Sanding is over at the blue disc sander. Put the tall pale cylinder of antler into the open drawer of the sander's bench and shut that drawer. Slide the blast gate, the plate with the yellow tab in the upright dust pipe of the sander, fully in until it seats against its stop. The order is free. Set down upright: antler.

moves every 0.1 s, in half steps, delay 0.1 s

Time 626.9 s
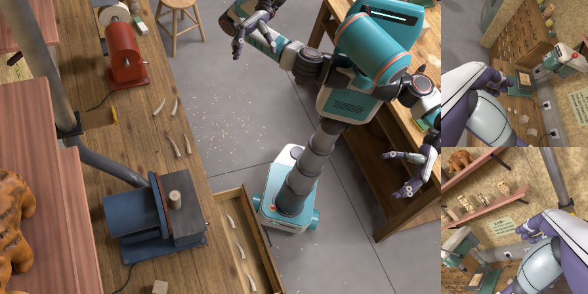C560 R549737473520537409403497478093t515490622i521603619m504605623r487605619l472601598e541790561 L644753379406532489476461589093t515510622i521397619m504395623r487394619l472399598e739787404

hold
R493504500503502501500t500504500i500497501m500496500r500496500l500498501
R482514498504504502500t500507500i500494502m500493500r500493500l500495503
R464528493509508503500t500510500i500491503m500490500r500490500l500493504
R443544490515512504500t500501500i500499500m500499500r500495500l500496502
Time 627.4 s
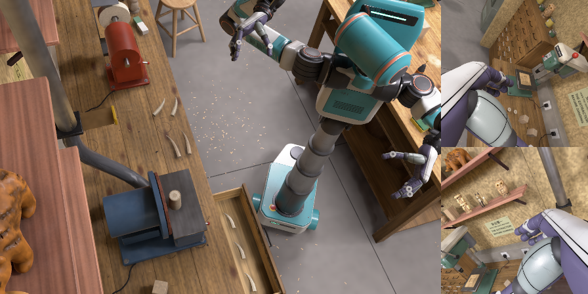C560 R546740473517539410402497480089t515496622i521599621m504600623r488600620l472598600e541790562 L644753379406532489476461589093t515510622i521397619m504395623r487394619l472399598e739787404

R429556487519516507500t501515500i500493501m500496500r500495500l500496502
R423562486520518508500t500502500i500498501m500498500r500500499l500499500
R421564485520518508500t500502500m500495500r500498500l500498501 L501498502
R418564485520518508500t500502500i500496501m500499500
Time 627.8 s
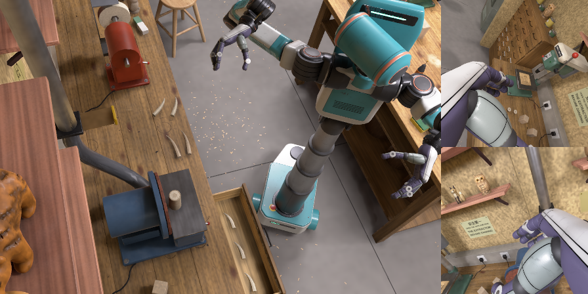C560 R530753469505552415401494490075t515504622i521594622m504595623r488595619l472594602e545792566 L644753379406532489476461589093t515510622i521397619m504395623r487394619l472399598e739787404

R418564485522518507500t500499500i500498501m500498500e502492503
R420564484522518507500
R419564482521520510500i500501500
R419564482521520510500
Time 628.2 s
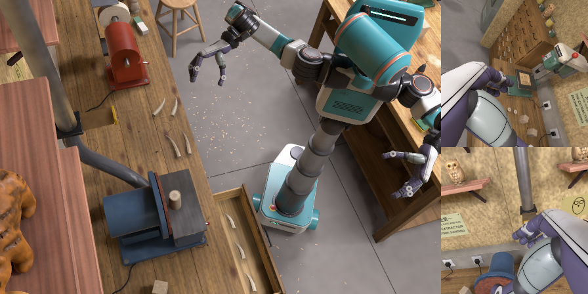C560 R511768466491565425401489502074t515503622i521591622m504593623r488593620l472592603e547791568 L644753379406532489476461589093t515510622i521397619m504395623r487394619l472399598e739787404

R420562484522518507500
R419564482522518507500e473480474
R419566482520518508500e471486471
R419564482520518508500e468484463
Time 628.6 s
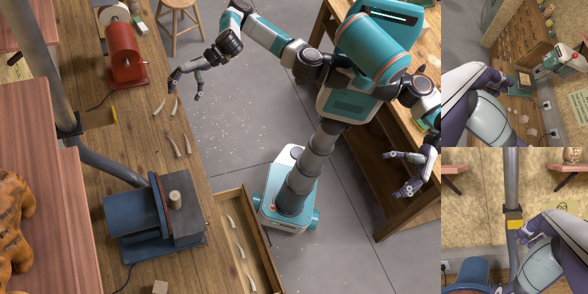C560 R493782463478576438403481513075t515502622i521592622m504593623r488593620l472592603e543786564 L644753379406532489476461589093t515510622i521397619m504395623r487394619l472399598e739787404

R419564482521520510500
R419564482521520510500
R420562481520518508500
R424560483519516507500
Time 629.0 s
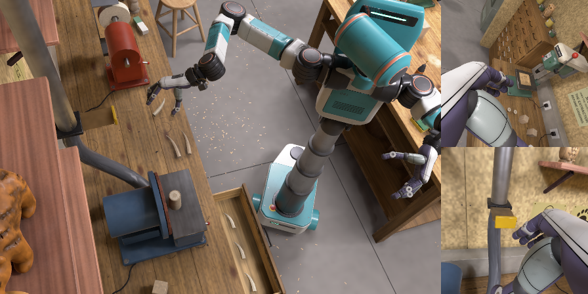C560 R474797459465582455407472522075t515502622i521592622m504593623r488593620l472592603e536782556 L644753379406532489476461589093t515510622i521397619m504395623r487394619l472399598e739787404

R440548489516514506500 L502498506
R461532495511510505500
R478516496505506504500
R492504498
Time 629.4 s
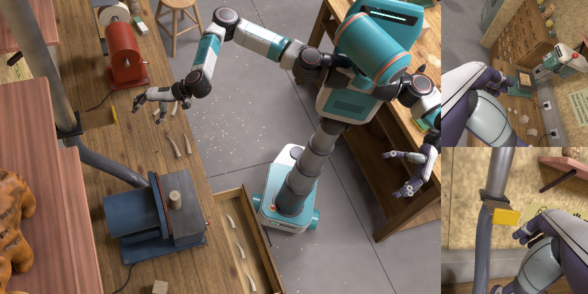C560 R463807456459585467410466527075t515502622i521592622m504593623r488593620l472592603e530781546 L644753379406532489476461589093t515510622i521397619m504395623r487394619l472399598e739787404

hold
R502498506
R502500499500500500500
R500500493
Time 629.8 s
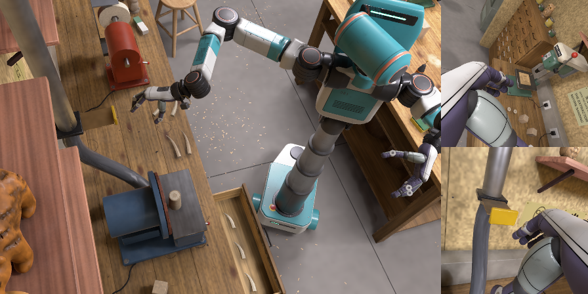C560 R462807458458585467410466527075t515502622i521592622m504593623r488593620l472592603e530781545 L644753380406532489476461589093t515510622i521397619m504395623r487394619l472399598e739787404

R500498493
hold
R494498499
R484498494
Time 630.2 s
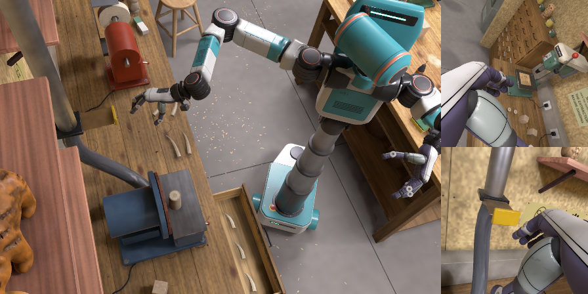C560 R462807457458585468410466527075t515502622i521592622m504593623r488593620l472592603e529781545 L644753379406532489476461589093t515510622i521397619m504395623r487394619l472399598e739787404

R471496486
R458494480
R450494478
R448494479
